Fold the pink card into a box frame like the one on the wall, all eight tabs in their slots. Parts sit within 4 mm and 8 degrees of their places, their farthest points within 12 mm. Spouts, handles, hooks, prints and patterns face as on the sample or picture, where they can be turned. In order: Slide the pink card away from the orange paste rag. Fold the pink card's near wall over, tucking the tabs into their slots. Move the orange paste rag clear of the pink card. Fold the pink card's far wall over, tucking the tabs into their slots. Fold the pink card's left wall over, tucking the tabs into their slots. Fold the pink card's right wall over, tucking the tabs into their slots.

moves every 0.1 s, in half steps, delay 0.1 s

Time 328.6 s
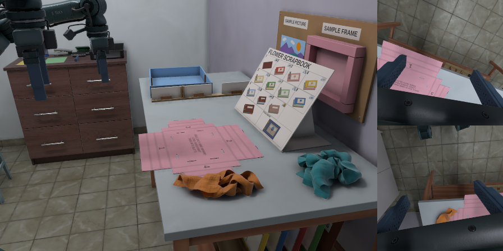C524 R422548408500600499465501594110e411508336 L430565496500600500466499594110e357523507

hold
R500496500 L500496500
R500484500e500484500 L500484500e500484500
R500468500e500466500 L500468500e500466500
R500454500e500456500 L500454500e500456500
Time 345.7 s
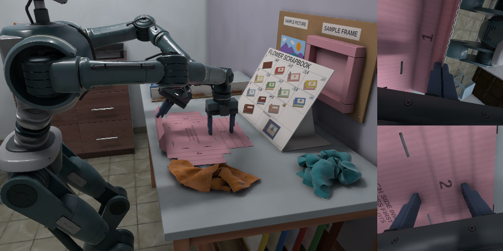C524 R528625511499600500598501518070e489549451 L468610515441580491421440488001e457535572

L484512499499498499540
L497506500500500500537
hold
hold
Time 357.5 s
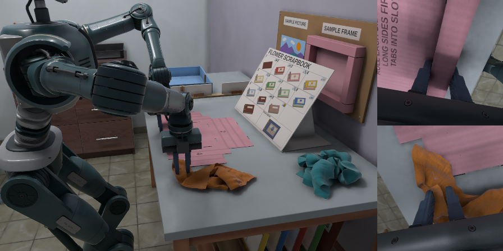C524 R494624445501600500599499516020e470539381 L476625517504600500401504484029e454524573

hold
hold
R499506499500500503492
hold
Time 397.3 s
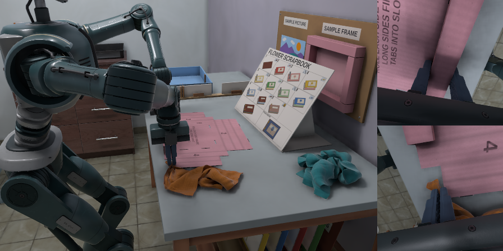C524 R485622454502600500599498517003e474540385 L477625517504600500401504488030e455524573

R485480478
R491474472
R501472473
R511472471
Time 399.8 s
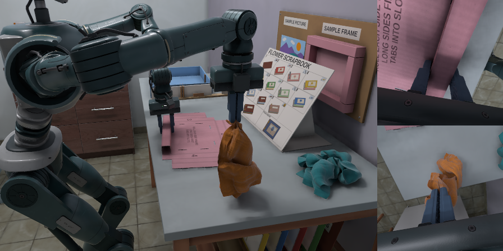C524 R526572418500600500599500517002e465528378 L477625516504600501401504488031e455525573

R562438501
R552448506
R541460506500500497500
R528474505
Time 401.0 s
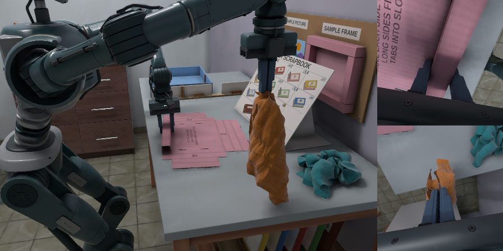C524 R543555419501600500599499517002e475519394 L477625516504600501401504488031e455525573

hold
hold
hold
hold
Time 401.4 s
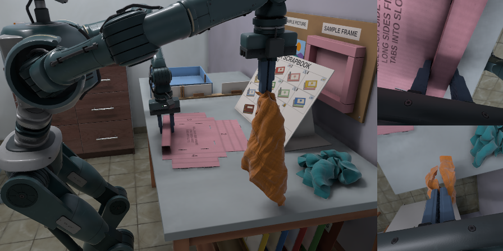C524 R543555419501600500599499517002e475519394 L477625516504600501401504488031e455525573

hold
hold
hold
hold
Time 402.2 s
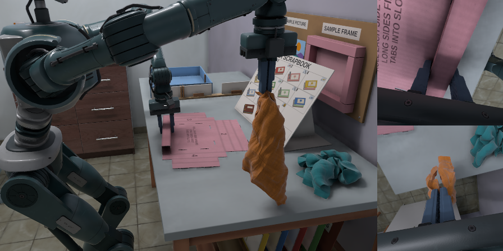C524 R543555419501600500599499517002e475519394 L477625516504600501401504487031e455525573

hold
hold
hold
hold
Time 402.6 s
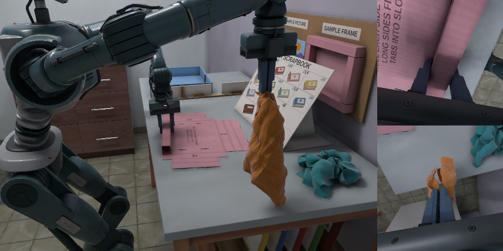C524 R543555419501600500599499517002e475519394 L477625516504600501401504487031e455525573

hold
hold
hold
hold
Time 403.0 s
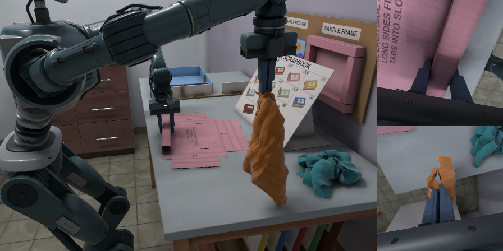C524 R543555419501600500599499517002e475519394 L477625516504600501401504487031e455525573

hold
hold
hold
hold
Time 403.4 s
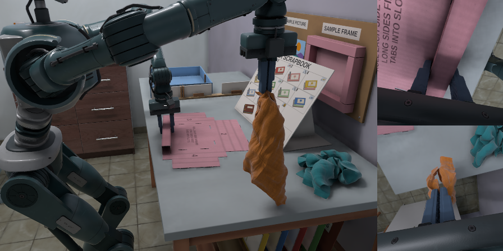C524 R543555419501600500599499517002e475519394 L477625516504600501401504487031e455525573

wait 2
R494530497 L499510501499494504504
R484558496e486518468 L494500500499492507500
R477574495e482524461 L482500496
R474576498e481526462 L466500492497496506500
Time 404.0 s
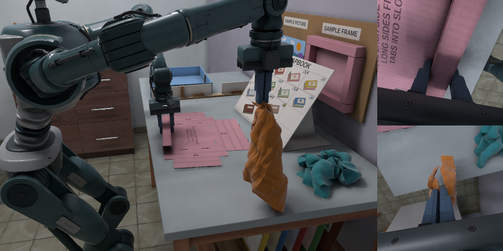C524 R541563419501600500599499517002e474522390 L476625516502600501401502484031e454525573

R470580496 L457502490499496504500
R469580498 L460502490
R465576502 L467502491
R459576505 L473502494497498503504
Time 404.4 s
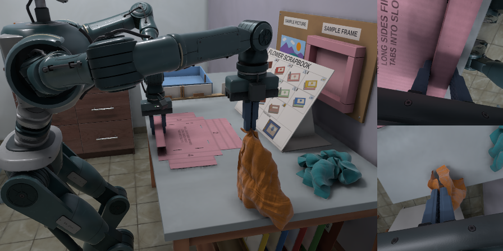C524 R535580418502600500599498517002e469528382 L468625514501600501402501482030e454523572

R453572505 L483508495
R451566508 L494514497
R446564510501500501500 L496518499
R445564511 L496522499
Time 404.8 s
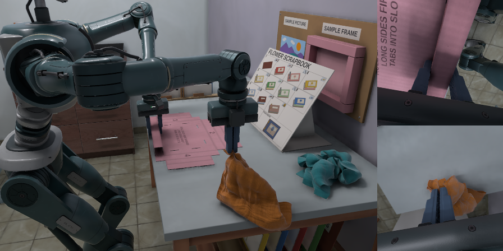C524 R524595420502600500599498517002e464534376 L465625514501600500402501482029e455523572

R444562513
R441562513
R442558511
R441556513e483508489
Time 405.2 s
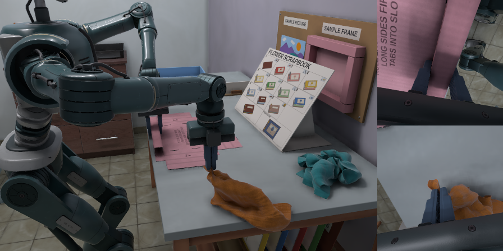C524 R511608422502600500599498517002e459539371 L465625514501600500402501482029e455523572

R445554511e486510489
R454546511e490512496
R465536508 Le505512491
R478522506499500501517
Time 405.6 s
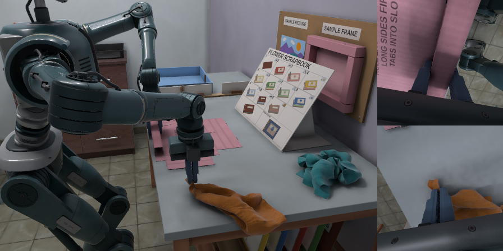C524 R500620425502600500599498517002e456541369 L465625514501600500402501482029e455523572

R487512502
hold
hold
R501500501501500501520
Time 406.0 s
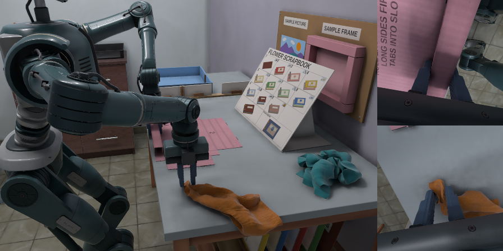C524 R497621425501600499599499517019e455541368 L465625514501600500402501482029e455522571

R501498501
R503494500500500500527
R503480500
R503466500500500500524
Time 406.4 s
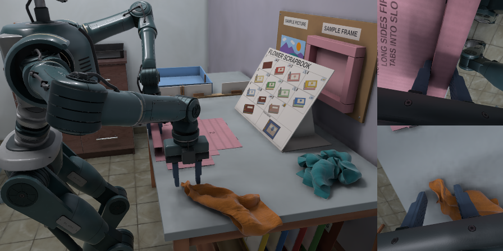C524 R497620425501600500599499517051e455541368 L465625514501600500402501482029e455522571

R500450500
R501444501
R506448508
R507460515
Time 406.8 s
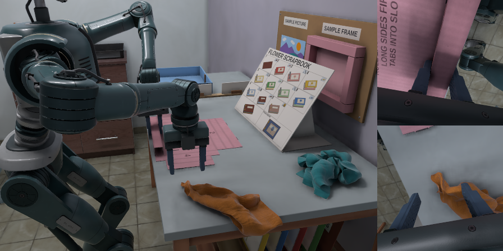C524 R497609425501600500599499517070e453540367 L465625514501600500402501482029e455522571

R507478513
hold
hold
hold
R524504487500500500490 L497520500
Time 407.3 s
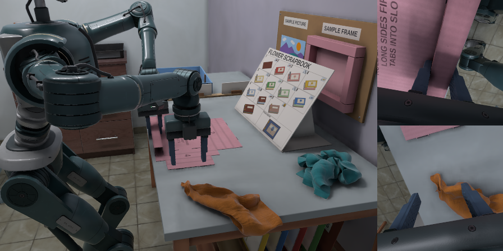C524 R498605427501600500599499517070e454539368 L465625514501600500402501482029e455522571

R547504471 L497516503
R564504459
R572506453
R575508453
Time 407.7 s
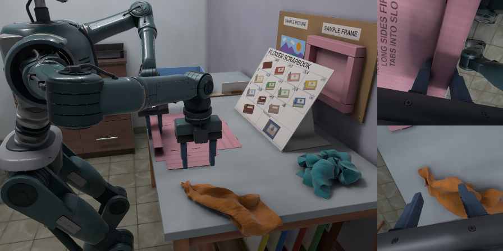C524 R507606422501600500599499517060e455539369 L465625514501600500402501482029e455522571

R577512451
R574524454
R564538462
R547554473
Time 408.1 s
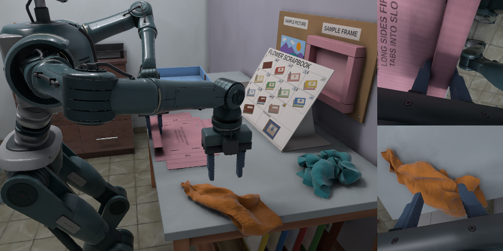C524 R523609412500600500599500517060e461539372 L465625514501600500402501482029e455522571

R526560484
R513556493
R504544498
R501524501
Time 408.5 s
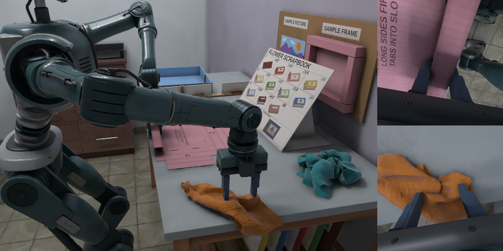C524 R530620407500600500599500517060e466542376 L465625514501600500402501482029e455522571

hold
hold
R500500500499500499490
R500500500499500499490
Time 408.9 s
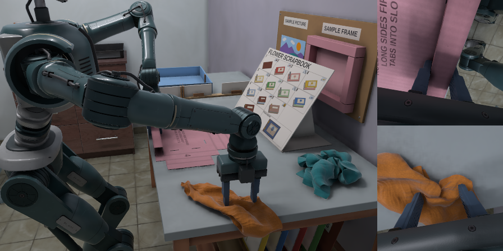C524 R530623407500600500599500517060e466543377 L465625514501600500402501482029e455522571

R500500500500500500490
hold
R501502501
R501502501
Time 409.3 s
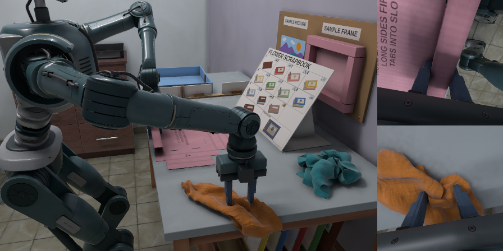C524 R530623407501600500599499517045e466543377 L465625514501600500402501482029e455522571

R501502501500500500490
R500500500500500500490
R500500500500500500495
hold
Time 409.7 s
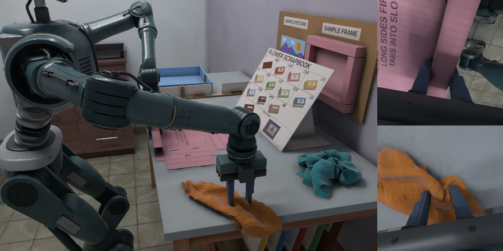C524 R530623407501600500599499517032e466543377 L465625514501600500402501482029e455522571

hold
hold
R501502501500500500490
R501502501500500500490
R501500501500500500495
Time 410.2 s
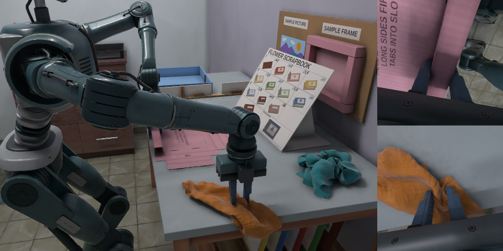C524 R530623407501600500599499517021e466543376 L465625514501600500402501482029e455522571

hold
hold
hold
R500502500500500500491
R500502500500500500491
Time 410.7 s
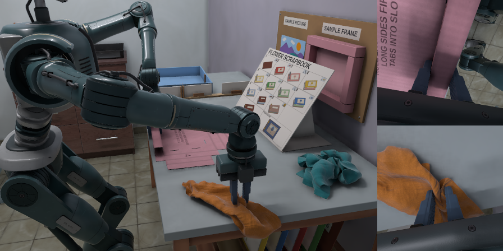C524 R530623408501600500599499517018e466543376 L465625514501600500402501482029e455522571

R500502500500500500495
hold
hold
hold
